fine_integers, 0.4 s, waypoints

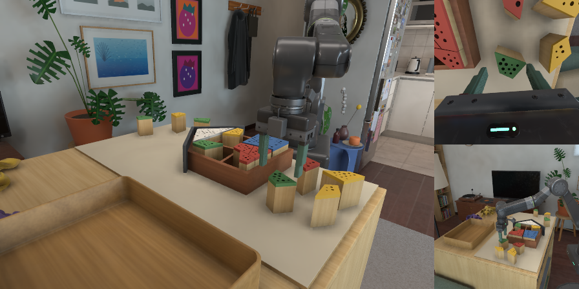R 678 7 112, 0 0 -100, 30 95 0, 74. Base. Camera 1226 75 354, -87 -34 -35, -37 93 2
67778,741,11199,-4839,-31006,41,7352,0,0,0

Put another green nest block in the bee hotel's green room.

68290,1821,10436,-3688,-31242,-28,7352,7,4,1
